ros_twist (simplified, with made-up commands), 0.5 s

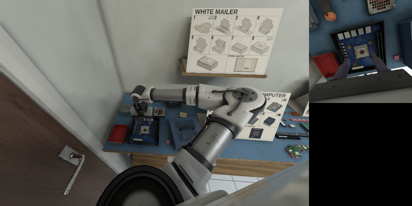R 613 -61 95, 1 -1 -100, -34 -94 1, 64. Base. Head -16 45. Camera 248 -23 622, 68 -20 -71, -28 -96 0

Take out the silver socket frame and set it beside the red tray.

twist: {linear: {x: -0.009, y: -0.004, z: -0.066}, angular: {x: 0.00, y: 0.00, z: 0.00}}
gripper: {position: 0.064}
cmd_vel: {linear: {x: 0.000, y: 0.000}, angular: {z: 0.000}}
head: {pan: 0.00, tilt: 0.00}
